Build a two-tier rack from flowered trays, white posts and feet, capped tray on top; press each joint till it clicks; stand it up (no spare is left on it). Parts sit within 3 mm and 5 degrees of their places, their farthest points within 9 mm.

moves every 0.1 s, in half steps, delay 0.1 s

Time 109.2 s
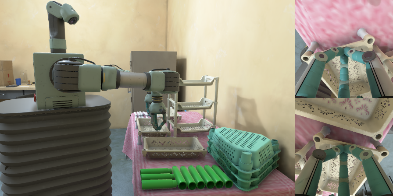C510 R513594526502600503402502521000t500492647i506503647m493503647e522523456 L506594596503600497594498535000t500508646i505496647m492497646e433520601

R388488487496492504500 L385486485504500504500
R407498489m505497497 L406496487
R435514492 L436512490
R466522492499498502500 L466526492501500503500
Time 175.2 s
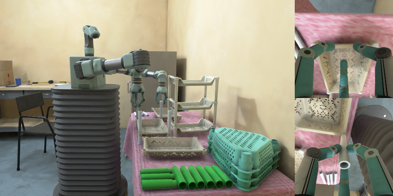C510 R486577594499600498403500526012t500486645i511508646m489508646e494501527 L535593698500600499579500561043t500530647i526485647m475485646e472526728

R497528496
R497532496
hold
hold
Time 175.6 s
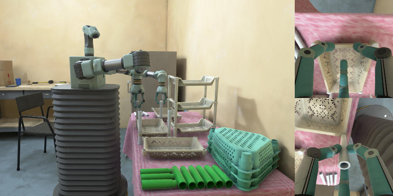C510 R486579594500600499403500526011t500487645i511508646m489508645e494502527 L535593698500600499579500561043t500530647i526485647m475485646e472526728

hold
R497508496t500526483i467479472m532480473
R497498496t500510495i487492493m513492493
R497496496t500499500i500500501m500500501
Rt500498500i501501500m499501500
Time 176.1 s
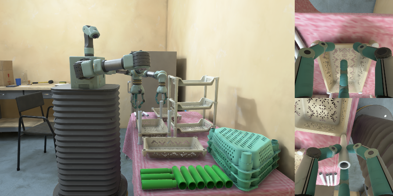C510 R486578594499600498403500526014t500485646i512509647m488508646e494502527 L535593698500600499579500561043t500530647i526485647m475485646e472526728

Rt500497500i502501500m498501500
Rt500497499i503502499m497502499
Rt500489500i511505499m491505499
R498494499t500491501m490505500
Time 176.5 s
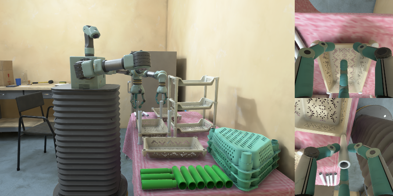C510 R486579593499600498403500526023t500480645i516511646m484511646e494502527 L535593698500600499579500561043t500530647i526485647m475485646e472526728

R498470499i508503500m493503500
R498442499i503501501m497501501
R498416499
R498404499
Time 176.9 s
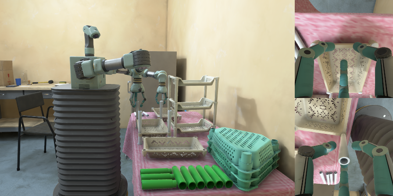C510 R486571594499600498403500526038t500473646i523514647m477514646e493497526 L535593698500600499579500561043t500530647i526485647m475485646e472526728

R500400500
R507412504
R534456517500502500500
R562506533500504500500
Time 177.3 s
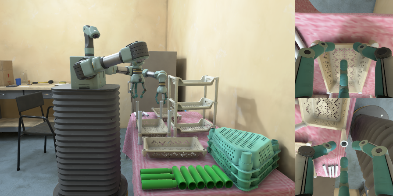C510 R487557594499600498403500526038t500473646i523514647m477514647e490487526 L535593698500600499579500561043t500530647i526485647m475485646e472526728

R587546545500506500500
R598564554501506498500
R604568556501506498500
R604568556501506498500
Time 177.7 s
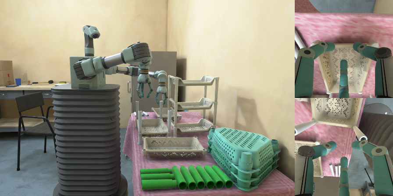C510 R502564602499600498404499529038t500473646i523514647m477514647e495494536 L535593698500600499579500561043t500530647i526485647m475485646e472526728

R604566556501508498500
R604564556
R604564556504506497500
R604564556504506497500
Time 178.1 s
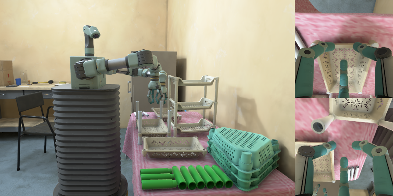C510 R520576612498600498406499533038t500473646i523514647m477514647e499503549 L535593698500600499579500561043t500530647i526485647m475485646e472526728

R605564554502508496500
R602564555
R588564548501506498500
R568562538
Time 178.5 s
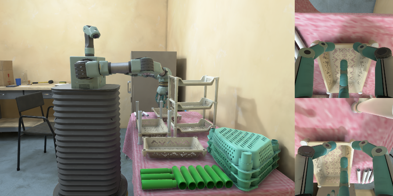C510 R540589623499600499407499537038t500473646i523514647m477514647e499514568 L535593698500600500579500561043t500530647i526485647m475485646e472526728

R540544522
R516522508502502496500
hold
R497498496
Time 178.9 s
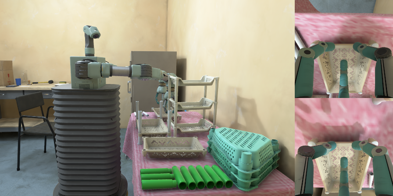C510 R545595626499600500408499538038t500473646i523514647m477514647e497520576 L535593698500600499579500561043t500530647i526485647m475485646e472525728

hold
hold
R496512498 L498514499500498500500t500496499i496502499m503502499
R495526497 L499530497t500488496i485508494m513508495
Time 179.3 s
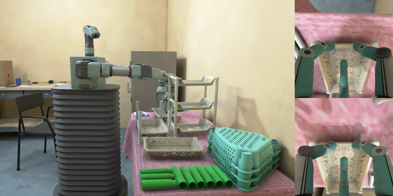C510 R546595626500600500408500538038t500473646i523514647m477514647e497520576 L535593698500600499579500561043t500530647i526485647m475486646e472526728

R495538497499498497500 L499542497502498501500t500495499i494503498m504503499
R495540497 L502544496t500488496i485509494m514508494
R496536498 L499542497t500505502i507496503m494496503
R496532500500500500500 L499538497
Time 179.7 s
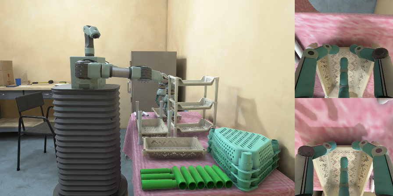C510 R545601626501600500407501538038t500473646i523514647m477514647e497525577 L536601697499600500579500562019t500519644i514492643m485492643e472530727

R495520506 L498526490
R494508513 L499512484
R495500511 L501502485
hold
